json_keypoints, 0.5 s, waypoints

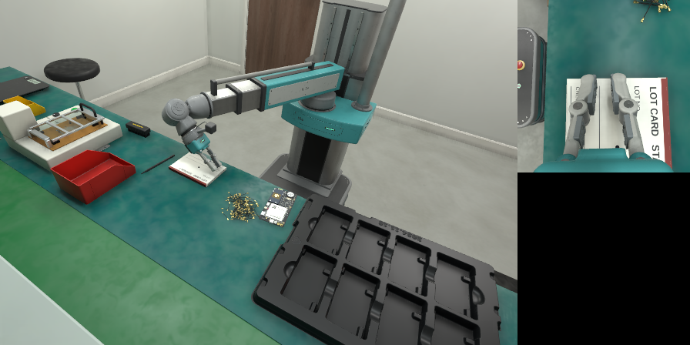R 618 -110 788, -2 72 -69, 100 3 0, 12. Camera 1171 315 1348, -69 -34 -64, -50 86 8
{"arm": {"points": [620.3, -196.3, 870.6, 601.6, -110.1, 787.5, 634.0, -109.2, 787.6]}}

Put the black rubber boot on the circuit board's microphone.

{"arm": {"points": [630.4, -253.8, 870.1, 613.6, -167.3, 787.0, 646.1, -167.2, 786.9]}}
